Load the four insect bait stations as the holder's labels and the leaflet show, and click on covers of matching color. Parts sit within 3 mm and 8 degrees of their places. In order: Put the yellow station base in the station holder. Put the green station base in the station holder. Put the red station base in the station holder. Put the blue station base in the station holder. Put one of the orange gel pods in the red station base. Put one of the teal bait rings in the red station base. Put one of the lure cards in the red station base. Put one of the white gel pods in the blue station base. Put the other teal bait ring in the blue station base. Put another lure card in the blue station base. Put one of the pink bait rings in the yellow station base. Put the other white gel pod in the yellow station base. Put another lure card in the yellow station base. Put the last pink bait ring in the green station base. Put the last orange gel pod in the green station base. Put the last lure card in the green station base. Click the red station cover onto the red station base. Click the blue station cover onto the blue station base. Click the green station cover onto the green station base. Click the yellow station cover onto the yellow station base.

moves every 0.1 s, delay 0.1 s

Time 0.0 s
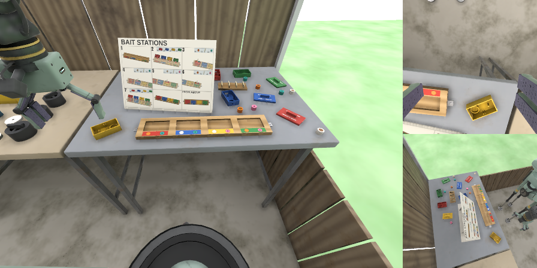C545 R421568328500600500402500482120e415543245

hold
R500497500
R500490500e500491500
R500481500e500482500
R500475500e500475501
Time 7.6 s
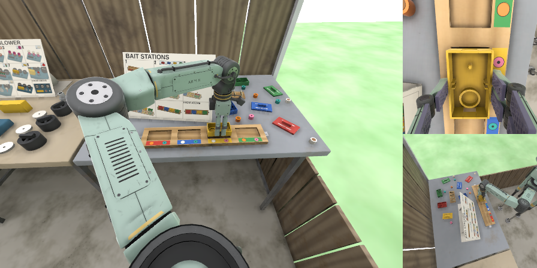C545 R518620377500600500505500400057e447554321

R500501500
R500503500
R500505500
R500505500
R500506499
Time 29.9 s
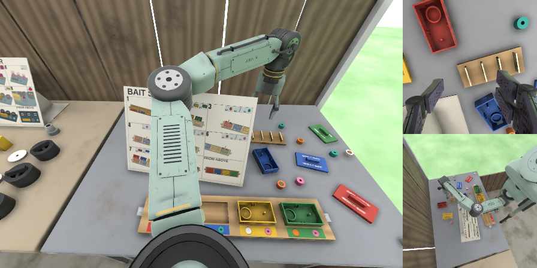C545 R559602381500600498592499461074e483554336

R488500549501485500500e529505504
R491500537502489500500
R494501525502493500500
R498501513
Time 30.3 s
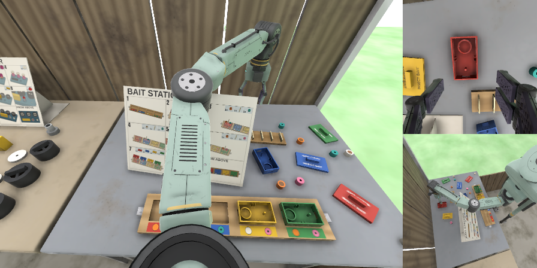C545 R553602404500600499599499487074e495557337

R499501505501499501500
hold
hold
hold
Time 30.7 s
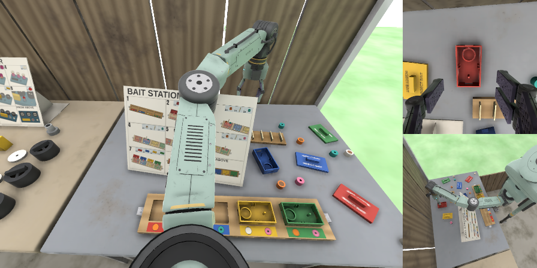C545 R552602408500600500599500490074e498557338

hold
R501500500
R501500501
hold
hold
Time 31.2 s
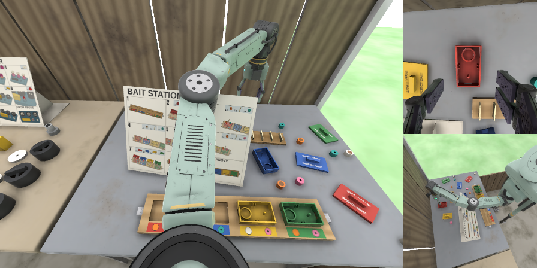C545 R552602408500600500599500490074e498557338

hold
Re499495498
R501500500e500488495
Re503483494
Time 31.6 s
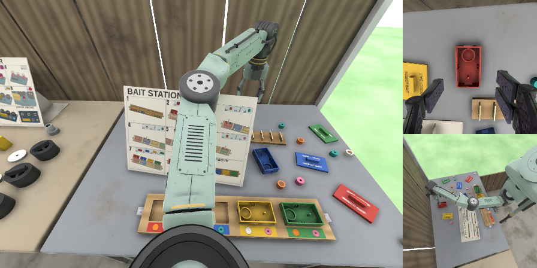C545 R552602408500600500599500490074e498557337

Re505483494
Re505482493
Re506483493
Re507482492
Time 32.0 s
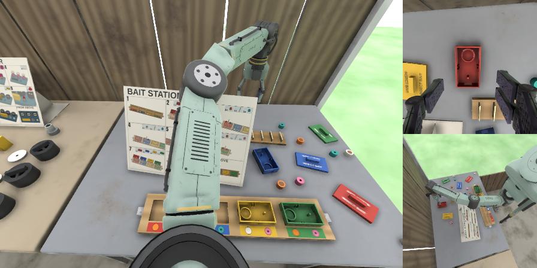C545 R552602408500600500599500490074e500550335

R500500500e508484492
Re508485492
Re510486492
Re510488493
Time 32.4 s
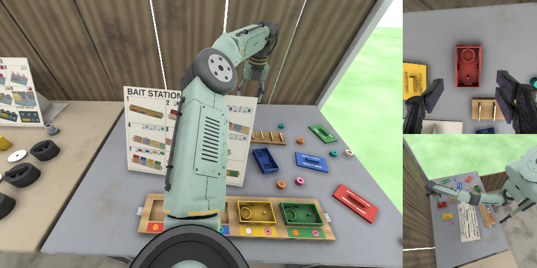C545 R552602408500600500599500490074e503544332

hold
hold
hold
R499510499
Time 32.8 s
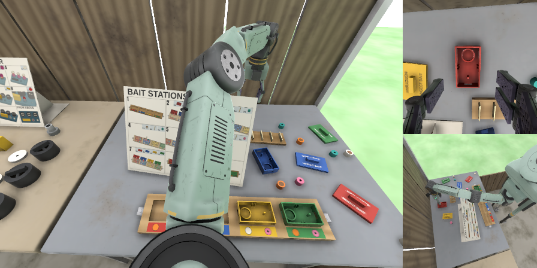C545 R552602408500600500599500490074e506541330

R498520499
R497527499e487511506
R498529499e485515508
R498530500e486518509
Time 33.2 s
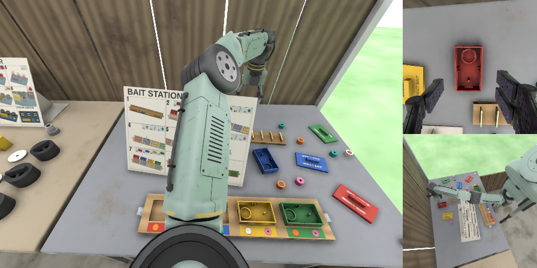C545 R552609407499600500599501490074e503543332

R499530500e487520509
R499528500e487520508
R500526500e490519507
R500520500e493515505
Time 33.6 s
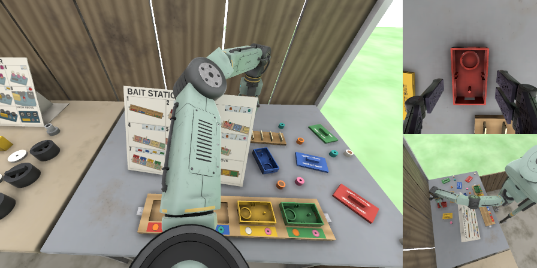C545 R551621407499600500599500490074e498550335

R500514500e495511503
hold
R500502500
hold
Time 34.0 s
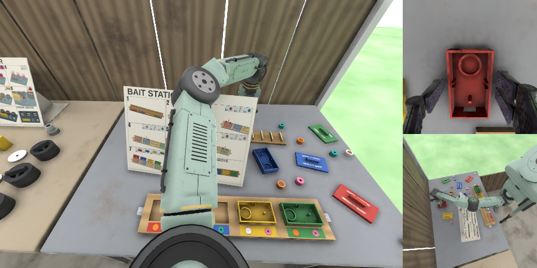C545 R551627407500600500599500490074e496555337

R500500500500500500479
hold
hold
hold
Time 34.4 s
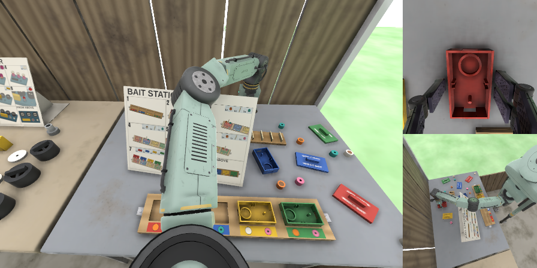C545 R551627407500600500599500490067e496555337

hold
hold
hold
R500500500500500500495
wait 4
R500488500e497500499
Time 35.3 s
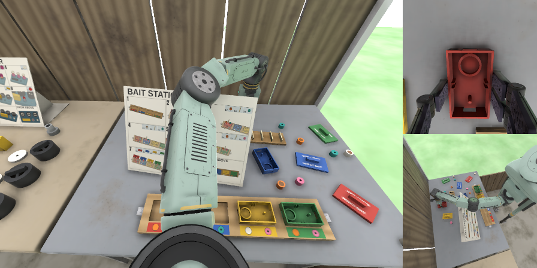C545 R551627407500600500599500490057e496555337

R500475500e497497498
R499464500e500493498
R499461500e501494498
R500467500500500500500e502494498
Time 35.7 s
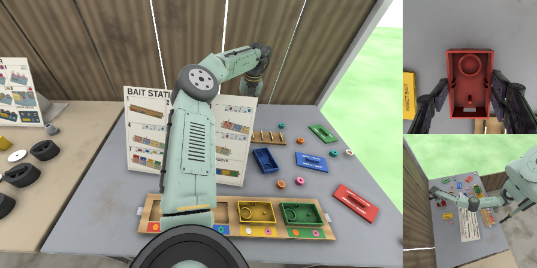C545 R551616407500600500599500490057e495554336

R501479500
R501490500
R500496500
hold
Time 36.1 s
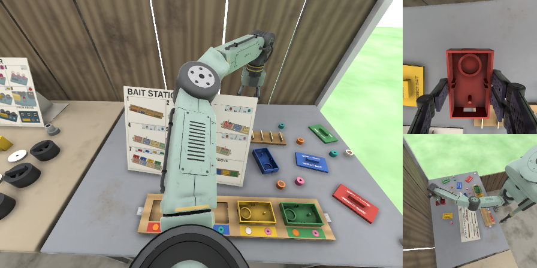C545 R551609407500600500599500490057e496552336

R500500500
B499499500
B494495500
B484488500
B472479500
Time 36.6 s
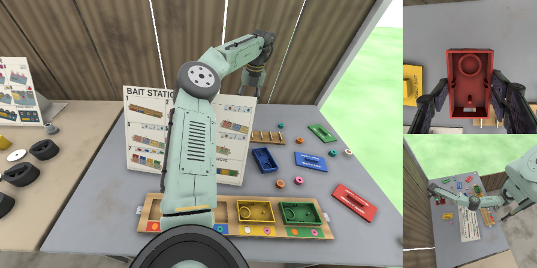C545 R551609407500600500599500490057e496552336

B461471500
B454466500
B449463500
B449463500
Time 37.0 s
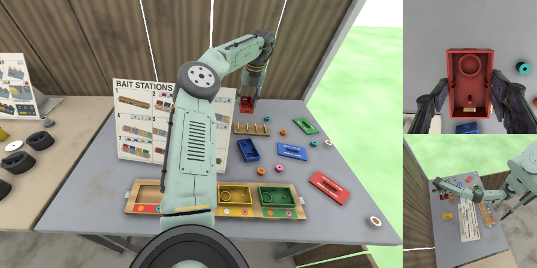C545 R551609407500600500599500490057e494552338

B451464500
B459469500
B468476500
B478484500
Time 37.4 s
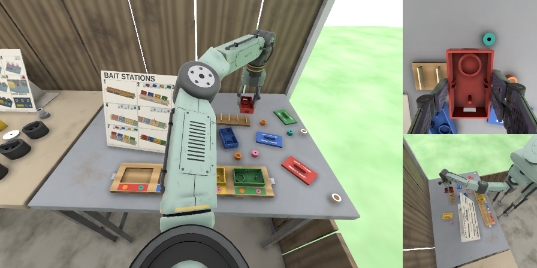C545 R551608407500600500599500489057e494552337

B490493500
hold
hold
hold
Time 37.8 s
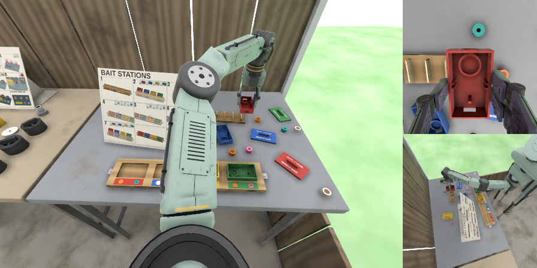C545 R551609407500600500599500490057e496552335

hold
hold
hold
R494500488500497500500e480499499
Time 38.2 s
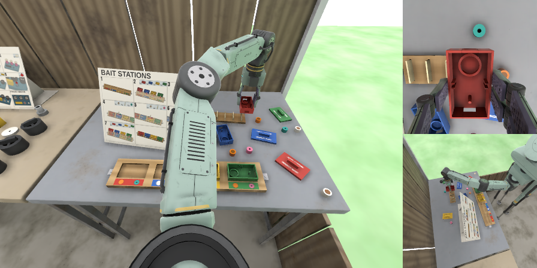C545 R551609407500600500599500490057e496552336

R487500473500493500500e460496496
R478500457500488500500e441498492
R472499446499484499500e434500487
R469500439499482499500e434505484
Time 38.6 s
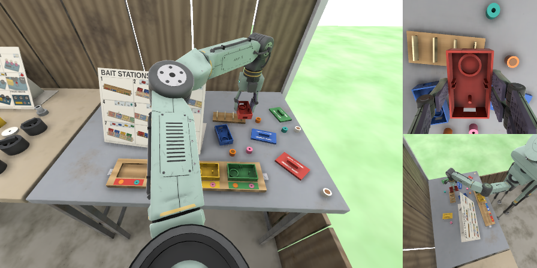C545 R545609395500600501600500501057e482551334

R468500437498481500500e440503479
R469500437498479500500e446502476
R469500436498478500500e450505475
R469500438498478500500e454502471
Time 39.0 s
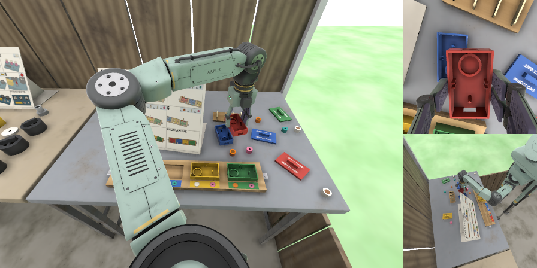C545 R532609370500600502596499529057e456551326

R468501438498478500500e456495465
R463501441498477500500e457497461
R456500446498476500500e454510459
R446500459498476500500
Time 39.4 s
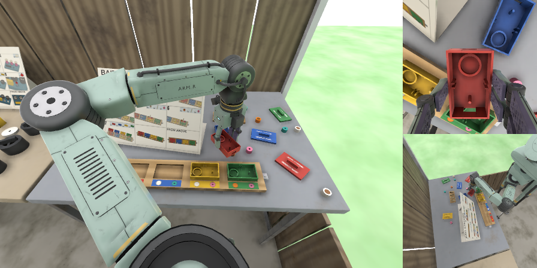C545 R518609346501600501582499557057e437551312

R439500471498477500500
R434501483498477501500e462506440
R433501491499477501500e469505440
R430500494499477501500e476497436
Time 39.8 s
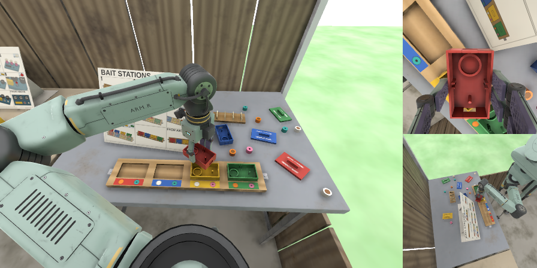C545 R497609336501600501563499578057e419556290

R430500495499478501500e481498438
R431501495499479501500e486502443
R431502495500479501500e490507449
R431504495500480500500e493509453
